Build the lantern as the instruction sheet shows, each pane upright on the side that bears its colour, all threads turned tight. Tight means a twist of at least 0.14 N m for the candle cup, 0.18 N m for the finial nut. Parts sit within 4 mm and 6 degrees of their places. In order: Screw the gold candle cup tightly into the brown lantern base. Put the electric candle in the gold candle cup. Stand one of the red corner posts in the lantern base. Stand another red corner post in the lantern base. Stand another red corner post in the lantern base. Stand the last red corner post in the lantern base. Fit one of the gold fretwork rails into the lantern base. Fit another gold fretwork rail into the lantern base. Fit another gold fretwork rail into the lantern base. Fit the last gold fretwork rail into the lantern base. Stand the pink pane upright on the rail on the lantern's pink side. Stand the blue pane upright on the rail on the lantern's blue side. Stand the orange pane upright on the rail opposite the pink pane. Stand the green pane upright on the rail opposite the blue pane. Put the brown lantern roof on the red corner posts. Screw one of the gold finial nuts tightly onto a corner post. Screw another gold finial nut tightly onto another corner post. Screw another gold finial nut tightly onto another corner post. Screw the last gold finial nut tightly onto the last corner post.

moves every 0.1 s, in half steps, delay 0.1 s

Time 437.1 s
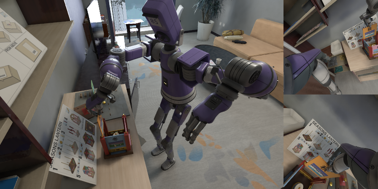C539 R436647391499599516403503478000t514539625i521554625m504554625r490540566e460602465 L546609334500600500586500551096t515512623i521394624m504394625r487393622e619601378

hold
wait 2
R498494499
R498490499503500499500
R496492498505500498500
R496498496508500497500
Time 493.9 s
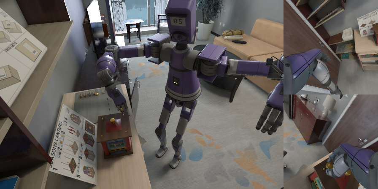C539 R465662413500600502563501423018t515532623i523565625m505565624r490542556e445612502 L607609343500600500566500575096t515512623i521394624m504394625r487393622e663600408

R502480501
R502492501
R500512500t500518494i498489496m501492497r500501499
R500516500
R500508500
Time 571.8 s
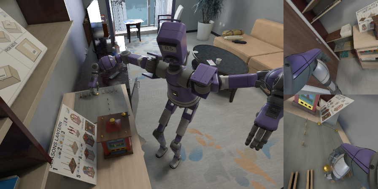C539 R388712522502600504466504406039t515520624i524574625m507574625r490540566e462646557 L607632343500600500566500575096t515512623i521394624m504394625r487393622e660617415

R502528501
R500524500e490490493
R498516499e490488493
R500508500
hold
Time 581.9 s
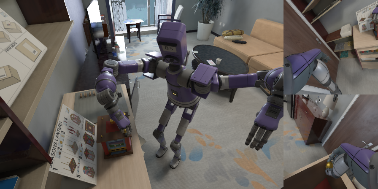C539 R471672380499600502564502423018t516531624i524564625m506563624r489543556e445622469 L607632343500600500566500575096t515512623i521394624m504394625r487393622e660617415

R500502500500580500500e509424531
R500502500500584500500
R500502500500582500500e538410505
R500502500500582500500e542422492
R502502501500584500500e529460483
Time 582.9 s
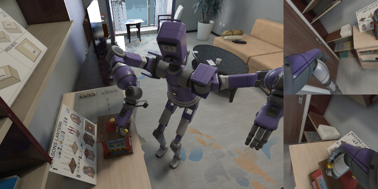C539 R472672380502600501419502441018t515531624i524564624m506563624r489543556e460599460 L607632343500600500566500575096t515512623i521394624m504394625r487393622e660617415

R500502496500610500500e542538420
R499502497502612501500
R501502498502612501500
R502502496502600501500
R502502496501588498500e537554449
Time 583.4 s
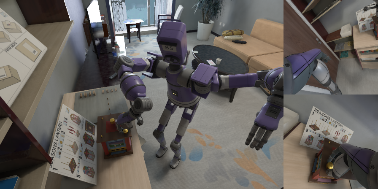C539 R472672380501600499406501533018t513531624i524563624m506564624r489543556e473608442 L607632343500600500566500575096t515512623i521394624m504394625r487393622e660617415

R501502498501560498500
Rt507519493i498491497
hold
hold
Rt505517494m500492497e495514497
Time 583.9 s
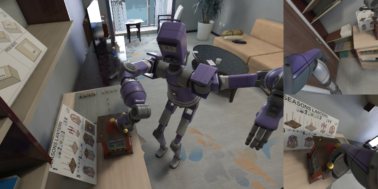C539 R472672380500600499417501556018t514531623i523564624m506564624r489543556e476614438 L607632343500600500566501575096t515512623i521394624m504394625r487393622e660617415

R501502498501496498500t502508498i499496499m500496499
R500502500499470497500t499500500i500499500m500501500
R500502500499438497500t499499500i500501500e468470533
R500502500500412496500t500498500i500502500m500502500
R500502500502398496500t500498500i500503500m500502500
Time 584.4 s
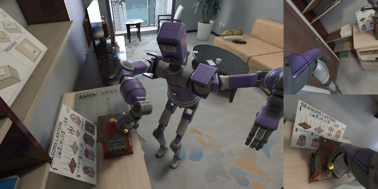C539 R472672379501600499402501520022t513529624i523565625m506566625r489543556e469610444 L607632343500600500566501575096t515512623i521394624m504394625r487393622e660617415

R499502502502394496500t500498500i500503500m500503500e436486569
R499500502501392498500i500501500m500501500
R499500502501390498500e436504578
R499500502502388496500i500499500
R500500500502390496500e444524575
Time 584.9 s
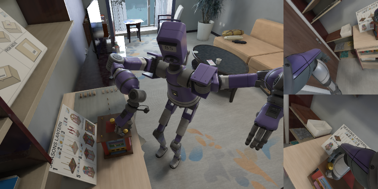C539 R472672380502600503429503429026t514526624i523567625m506568625r489543556e453610462 L607632343500600500566500575096t515512623i521394624m504394625r487393622e660617415

R500500500499392497500
R500500500499394497500t500499500i500501500m500501500r500499502
R498500499501404498500t501498500i500502500r500499505
R499500497501406498500
R501500498501406498500m501501500r501499505
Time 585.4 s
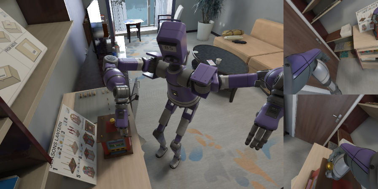C539 R472672380499600505514505401029t514525624i523568625m506569625r489542560e444620472 L607632343500600500566501575096t515512623i521394624m504394625r487393622e660617415

R498500499501410498500i500501501r501499505e498562477
R500502500501414498500
R502502501498432499500m500501501r500499503
R502500501500466500500i500501500
hold
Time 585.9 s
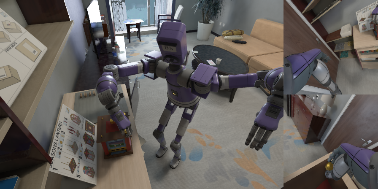C539 R472672380498600503569504428030t514524624i523569625m506570625r490540565e445631466 L607632343500600500566500575096t515512623i521394624m504394625r487393622e660617415

hold
R500502500499500502500
hold
R498502499500500500500
hold
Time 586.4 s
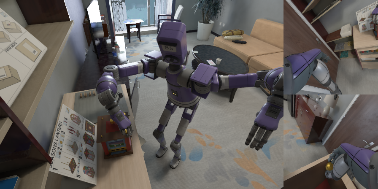C539 R472672380497600503570504428030t514524624i523570625m506570625r490540565e446631466 L607632343500600500566500575096t515512623i521394624m504394625r487393622e660617415

hold
Rt501504501i500495500m500495500r500500501
hold
R500502500500502500500m500495500
Rt500499500i500495500m500496500
Rt501507498i500498499m500498499r500500499
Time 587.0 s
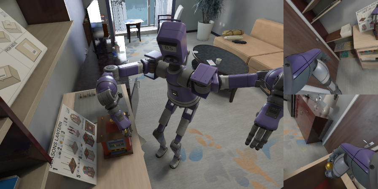C539 R472672380498600503569504428024t515526625i523565625m506565625r490540566e445631466 L607632343500600500566500575096t515512623i521394624m504394625r487393622e660617415

R500500500502506501500t501515496i499495499m500495498r500500497
R500500500502532501500t502523493i499493497m500493496
R501500498500562500500t503523492i499491497m499492496r500500497e489470530
R499500497499582502500t503523492i499490497m499491496r500500497
R499500497500592500500t504523493
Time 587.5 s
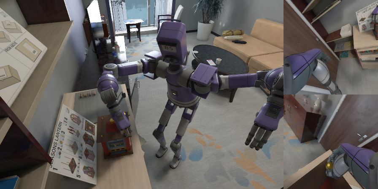C539 R471672380498600505544505410018t514529624i524562624m506562624r490540563e444626471 L607632343500600500566500575096t515512623i521394624m504394625r487393622e660617415

R501500498500598500500m500492497r500500497
R499500497500602500500r500501497e517450488
R499500497500604500500
R499500497499608502500t505522493i498492497r500501497e534460454
R499500497501608503500
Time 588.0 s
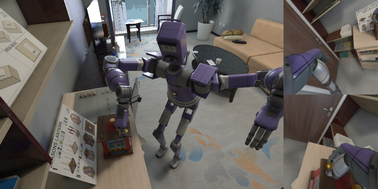C539 R471672380503600504458505410018t513529624i524562625m506562624r490541558e448615467 L607632343500600500566500575096t515512623i521394624m504394625r487393622e660617415

R499500497502610501500t505520494i499493498m500493498r500501498e554472429
R499500497502612501500m500494498
R498500499501610503500r500502499
R498500499501610503500e565502425
R498500499502612501500
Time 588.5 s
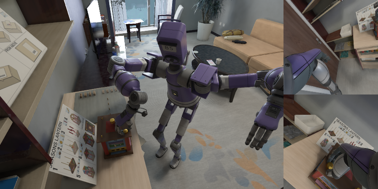C539 R471672380505600500401505484019t513528624i524562625m506562624r490543556e462611449 L607632343500600499566500575096t515512623i521394624m504394625r487393622e660617415

R498500499502604501500t505519494i498494498e560516438
R498500499502588501500
R498500499502562501500e539512466
R498500499501528498500
hold
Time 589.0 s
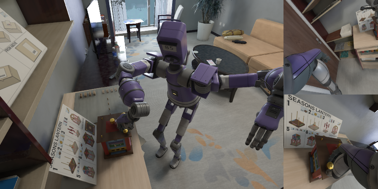C539 R471672380503600498417504555019t513528624i523562625m506562625r490543555e473615439 L607632343500600500566500575096t515512623i521394624m504394625r487393622e660617415

R498500499500502500500t506520494i499493498
hold
hold
R496500498501500498500t502509498i500496499m500497499
Rt499500500i500500499m500501500
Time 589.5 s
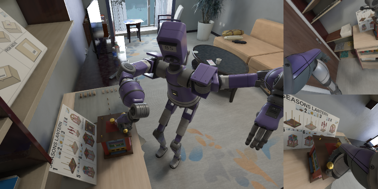C539 R471672380503600497418504557019t514528624i523562625m506562625r490543555e473615439 L607632343500600500566501575096t515512623i521394624m504394625r487393622e660617415

R496500498501480498500t500499500i500501500
R498500499501450498500t500499500i500502500m500502500
R498500499501422498500t501499500i500503501m500502500
R501500498500402500500t500497499i500504500m500503500e451476554
R501500498500392500500t500496499i500504500m500503500
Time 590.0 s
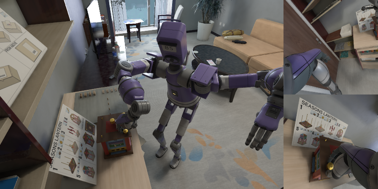C539 R471672380504600499402505520024t514525625i523564625m506565625r490543555e466611446 L607632343500600500566500575096t515512623i521394624m504394625r487393622e660617415

R503500499501390498500t500497500i500504500e440488571
R500500500501392498500t500499500
R501500498498392499500m500501500e444510572
R502502501499392497500t501501500m500502500r500498505
R502502501501392498500r500499505
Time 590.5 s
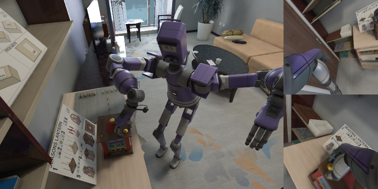C539 R471672380503600503431504428031t513522624i523569625m506568625r490543556e451612465 L607632343500600500566500575096t515512623i521394624m504394625r487393622e660617415

R500502500500394500500r500499505e464532549
R499502497498398499500r500499502
R501502498499402497500r500499501
R500500500501402498500r500499501
R500500500501408498500e495566484
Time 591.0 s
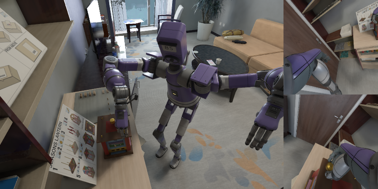C539 R472672380499600505517505402031t514523624i523569625m506569625r490541561e444623472 L607632343500600500566500575096t515512623i521394624m504394625r487393622e660617415

R500502500500414500500r500500502
R502502501500426500500t501501500r500500503
R502500501500456500500
R500500500500484500500r500499502
hold
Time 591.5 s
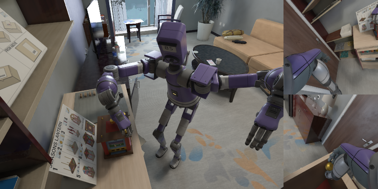C539 R472672380498600503569504428031t515524624i523569625m506569625r490541564e446632466 L607632342500600500566500575096t515512623i521394624m504394625r487393622e660617415

Rr500500501
R500502500t500503500i501499500m500498500r500500501
Rt500505500i501497500m500496500
hold
R500500500500502500500t500499500i500497500m500496500
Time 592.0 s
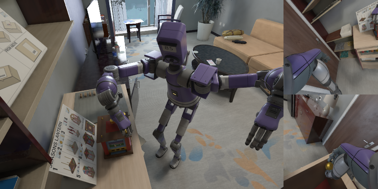C539 R472672380497600503569504428025t515526624i524567625m506566625r490540566e446632466 L607632343500600500566500575096t515512623i521394624m504394625r487393622e660617415

Ri500497501m500496501
Ri500497501
R500500500500508500500i500496500m500498500
R500502500500536500500t501510498i499497499m500496498r500500499
R497502501500564500500t502520495i499493497m500492496r500500497e488470532
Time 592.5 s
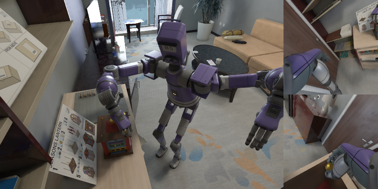C539 R472672380498600504561504421022t515525624i524562625m506562625r490540566e445631467 L607632342500600500566500575096t515512623i521394624m504394625r487393622e660617415

R497500501500584500500t502525493i498491497m500490496
R498500499500594500500t503522493r500500497
R498500499500600500500i498490497m499490496r500500497
R498500499500600500500
R498500499500604500500t503520494r500500497e525458468
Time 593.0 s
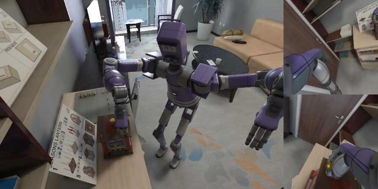C539 R471672380501600505484505401018t515529624i524562625m506561625r490540561e445620471 L607632343500600500566500575096t515512623i521394624m504394625r487393622e660617415

R499500497500608500500t503518494i498491497m500491496r500501497
R498500499500608500500t502517495e545466437
R498500499500612500500i498492498m500492497r500501497
R498500499500610500500t502517495m500493497r500501498
R498500499502612501500i499493498e562492426
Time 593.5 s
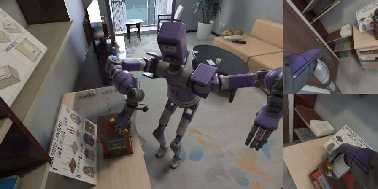C539 R471672380504600501409504459018t514528624i523562625m506561625r490542557e456613456 L607632343500600500566500575096t515512623i521394624m504394625r487393622e660617415

R498500499503610499500t503516495r500501499
R500500500500610500500t504515496i499494498m500494498r500501499
R500500500500600500500i499495498e559508445
R500500500501586498500e556500456
R500500500501558498500
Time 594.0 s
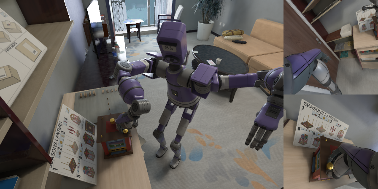C539 R471672380504600498412504547018t513528624i524562625m506561625r490543556e471614441 L607632343500600500566500575096t515512623i521394624m504394625r487393622e660617415

R500500500501526498500
hold
hold
Rt504514496m500495497
R499500497501494498500t502506499i499498499m500498499
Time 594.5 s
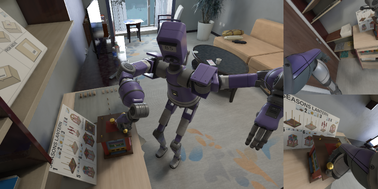C539 R471672380503600498417504556018t514528624i524562625m506561625r490543556e473614439 L607632343500600500566500575096t515512623i521394624m504394625r487393622e660617415

R499500497501468498500t500499500i500501500m500501500
R499500497499440497500
R499500497499414497500t500498500i500502500m500502500
R499502497499398497500t500498500i500503500m500502500e447478556
R501500498501392498500t499497500i500504500m500504500
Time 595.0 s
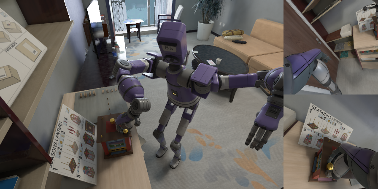C539 R471672380504600500400504501024t514524624i524564625m505563625r490543556e465610448 L607632342500600500566500575096t515512623i521394624m504394625r487393622e660617415

R502500501501390498500t500497499i500505500m500507500r500498504e443490570
R502500501499390497500t500499500i500504501m501506500r500497506
R503500499499390497500i500503501r500497507
R503502499499390497500t501501500m501501500r500499506e448528568
R503502499499390497500t501501500i500501500r500500504
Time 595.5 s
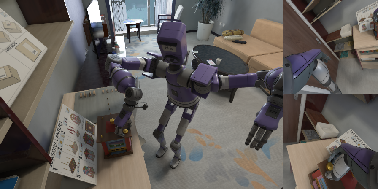C539 R471672380502600504444505417032t514523624i524569625m506570625r490540563e450612466 L607632343500600500566500575096t515512623i521394624m504394625r487393622e660617415

R502502501499396497500r500501503
R500502500498402499500e475542528
R500502500498404499500
R501502498501406498500e491558491
R500502500501408498500
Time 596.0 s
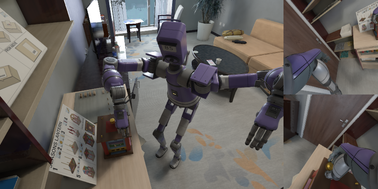C539 R471672380499600505530505405032t515523624i524570625m507570625r490541566e444624472 L607632343500600500566500575096t515512623i521394624m504394625r487393622e660617415

R502502501500416500500
R502502501498434499500
R502500501500466500500
R500500500
hold
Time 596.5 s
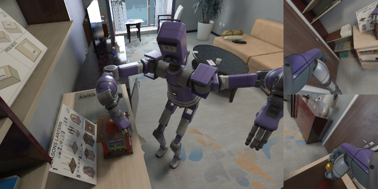C539 R472672380498600503570504428032t515523624i524570625m507570625r490541566e445631466 L607632343500600500566500575096t515512623i521394624m504394625r487393622e660617415

R500500500500500500500
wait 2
Rt500505500i500495500m500495500
hold
R498502499499502502500i500495500
Rt500499500i500495500m500495500
R500500500500502500500t500505499i500498500m500499500
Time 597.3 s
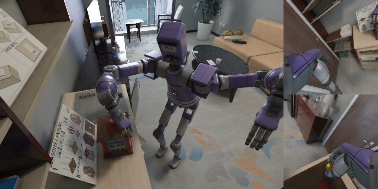C539 R472672380497600503569504428024t515526624i524565625m507565625r490541566e445631466 L607632343500600500566500575096t515512623i521394624m504394625r487393622e660617415

R500500500500506500500t501513497i499495498m499496498r500500497
R500502500500532500500t502521494i499492497m499493497
R500500500500560500500t502518494i499493497m500494497r500500497
R501500498500582500500t502515495i499494498m500496498r500500497
R501500498500594500500i498493498e499450520
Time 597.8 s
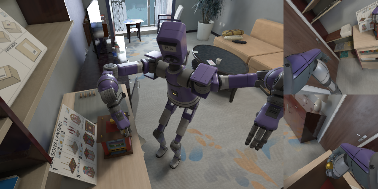C539 R471672380498600504545504411018t514529624i524563625m506562624r490541563e444627471 L607632343500600500566500575096t515512623i521394624m504394625r487393622e660617415

R499500497500598500500t503517495i498492498m500495498r500500497
R499500497500600500500t504520494m500494498r500500497
R499500497500604500500
R498500499500608500500t504522493i499490497m500492497r500501497e535458453
R498500499500608500500
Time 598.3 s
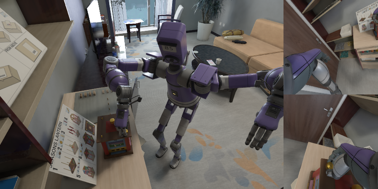C539 R471672380502600504458505409018t514529624i523562625m506562624r490541558e448616467 L607632343500600500566500575096t515512623i521394624m504394625r487393622e660617415

R498500499502612501500
R496500498502612501500t505522493m499492497r500501499e558482424
R498500499502610501500
R498500499502610501500
R498500499502612501500e563516429
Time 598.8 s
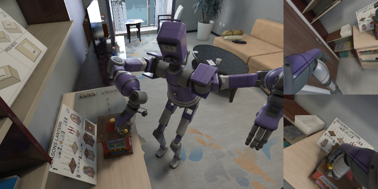C539 R471672380505600500401505486018t513529624i524562625m506561624r490542556e462613449 L607632343500600499566500575096t515512623i521394624m504394625r487393622e660617415

R498500499502600501500t506522493i498492497m500494497r500501500e562504444
R498500499503588499500e560500452
R498500499503562499500
R498498499500530500500
hold
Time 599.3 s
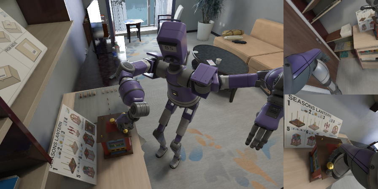C539 R471672380504600498417504555018t513529624i523562625m506562624r490543556e473614439 L607632343500600500566500575096t515512623i521394624m504394625r487393622e660617415

R497500501501502498500
hold
Ri499491497
Rt503510498i499495499m500497499
Rt499500500i500501500m500501500
R496500498500480500500t500499500
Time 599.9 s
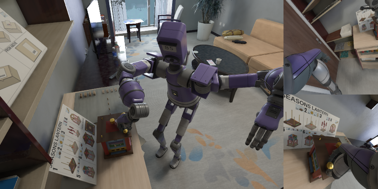C539 R471672380504600497418504557019t514528624i523562625m506562624r490543556e473614439 L607632343500600500566500575096t515512623i521394624m504394625r487393622e660617415

R496500498501450498500t500499500i500502500m500502500
R498500499501420498500t501499500i500503500m500502500
R500500500501402498500t500498499i500504500m500503500e450474555
R502500501500394500500t500498499m500503500
R501500498500392500500
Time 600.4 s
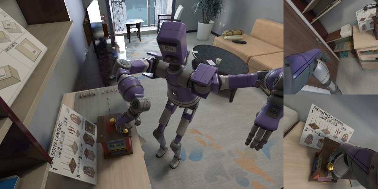C539 R471672380505600500400505499027t513524624i523566625m506565624r490543556e463609450 L607632343500600500566500575096t515512623i521394624m504394625r487393622e660617415

R501500498500390500500t500499500e439504572
R501500498501390498500r500499501
R503500499499394497500m500501500r500499502e447522570
R502500501499394497500t501501501i500501501r500498505
R502500501499394497500i500502501m500502501r500498506e462532553
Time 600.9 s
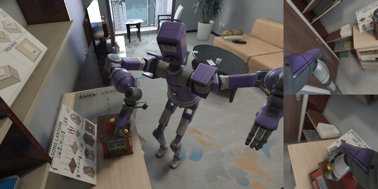C539 R471672380502600504446505416029t513523624i523567625m506567624r490542557e449613468 L607632343500600500566501575096t515512623i521394624m504394625r487393622e660617415

R500500500499400497500r500499505
R499502497500404500500t501500500i501501500r500499504
R499502497500408500500r500500503
R500502500501408498500e494568481
R499502502499410497500r500500501
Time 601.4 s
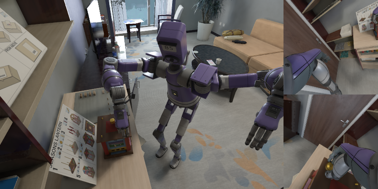C539 R471672380498600505539505408030t515524624i524569625m506569625r490541565e444626471 L607632343500600500566500575096t515512623i521394624m504394625r487393622e660617415

R501502503498424499500m501501500
R502500501500450500500i500501500
hold
hold
Rr500500501
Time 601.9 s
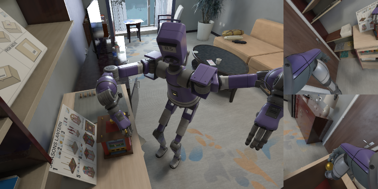C539 R472672380498600503570504429031t515524624i524570625m507570625r490540565e445632466 L607632343500600500566500575096t515512623i521394624m504394625r487393622e660618415

Rt500503500i500497500m500498500
Rt500505500i500495500m500495500
Rt500505500
R500500500500502500500t500505500i500495500m500495500
Rt500501500i499500500m499500500
R501500498500502500500t501507498i499498499m499498499r500500499
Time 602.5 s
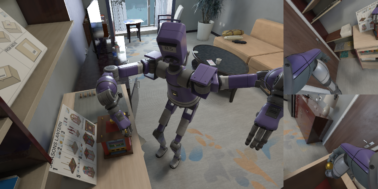C539 R471672380498600504569504428022t515527625i524564625m507565625r490540566e445632466 L607632343500600500566500575096t515512623i521394624m504394625r487393622e660618415

R501502498500506500500t501513496i499496498m499496498r500500497
R500500500500532500500t502516495i499493498m500494497e493484519
R500500500500562500500t502518494m500494497r500500497
R501500498499582502500t502518494i499493498m500493497r500500497
R499500497500594500500t502520493i499492497m500492497
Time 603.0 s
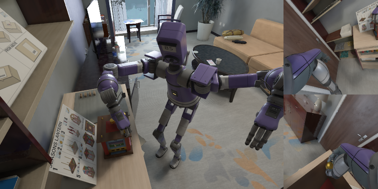C539 R471672380498600504545505411019t515530624i523563625m506564624r490540563e444627471 L607632343500600500566500575096t515512623i521394624m504394625r487393622e660617415

R499500497500600500500r500500497e507448508
R499500497500600500500t503521493i499491498m500491497r500500497
R499500497500602500500e526452471
R496500498500608500500t504521493r500501497
R496500498502610501500
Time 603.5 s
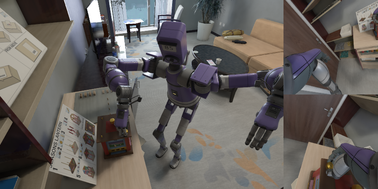C539 R471672380503600504459505409018t513530624i524562625m506563624r490541559e448615467 L607632343500600500566500575096t515512623i521394624m504394625r487393622e660617415

R496500498502612501500e550474431
R496500498502610501500t505522493r500501499
R497500501502610501500
R497500501502610501500e561504428
R497500501502610501500t506521493i498494498m499492497r500501499
